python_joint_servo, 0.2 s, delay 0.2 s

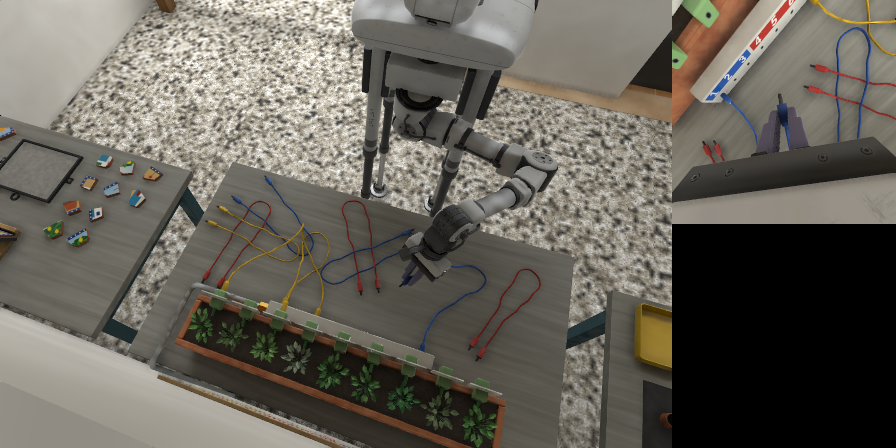R joints -80 91 70 117 82 85 -4, 696 113 151, 32 -22 -92, -56 -83 0, 12. Torso joints 604. Base. Camera 1095 82 1169, -43 -18 -89, -33 94 -3
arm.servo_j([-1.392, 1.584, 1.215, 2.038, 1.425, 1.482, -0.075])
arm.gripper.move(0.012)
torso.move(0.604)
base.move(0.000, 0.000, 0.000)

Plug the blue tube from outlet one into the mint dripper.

arm.servo_j([-1.291, 1.673, 1.305, 1.838, 1.600, 1.430, -0.467])
arm.gripper.move(0.000)
